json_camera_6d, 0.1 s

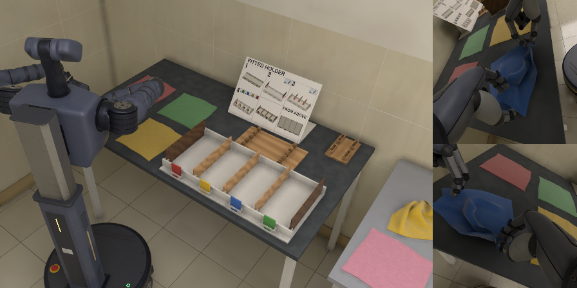R -559 -89 2054, -23 62 75, 61 -51 61, 0, tips 17 44 122, 23 60 126, 6 58 125, -10 43 56, -22 41 51. L -669 -196 2140, 0 77 64, -99 -8 10, 41, tips 15 -19 124, 24 -75 125, 6 -75 125, -10 -40 66, -22 -39 60. Base. Camera 1336, 2 -75 -66
{"right": {"position": [-0.559, -0.089, 2.054], "rotation": [-0.761, -0.594, 0.261, 0.608, -0.512, 0.607], "gripper": 0.000, "thumb": [0.017, 0.044, 0.122], "index": [0.023, 0.060, 0.126], "middle": [0.006, 0.058, 0.125], "ring": [-0.010, 0.043, 0.056], "little": [-0.022, 0.041, 0.051]}, "left": {"position": [-0.669, -0.196, 2.140], "rotation": [-0.132, 0.636, -0.760, -0.991, -0.085, 0.101], "gripper": 0.041, "thumb": [0.015, -0.019, 0.124], "index": [0.024, -0.075, 0.125], "middle": [0.006, -0.075, 0.125], "ring": [-0.010, -0.040, 0.066], "little": [-0.022, -0.039, 0.060]}, "base": [0.000, 0.000, 0.000]}

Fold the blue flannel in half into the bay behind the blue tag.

{"right": {"position": [-0.559, -0.089, 2.053], "rotation": [-0.761, -0.594, 0.261, 0.608, -0.512, 0.607], "gripper": 0.000, "thumb": [0.018, 0.056, 0.116], "index": [0.021, 0.048, 0.122], "middle": [0.006, 0.049, 0.121], "ring": [-0.010, 0.043, 0.056], "little": [-0.021, 0.041, 0.051]}, "left": {"position": [-0.672, -0.191, 2.142], "rotation": [-0.201, 0.629, -0.751, -0.980, -0.130, 0.153], "gripper": 0.041, "thumb": [0.015, -0.019, 0.124], "index": [0.024, -0.075, 0.125], "middle": [0.006, -0.074, 0.125], "ring": [-0.010, -0.040, 0.066], "little": [-0.022, -0.039, 0.060]}, "base": [0.000, 0.000, 0.000]}
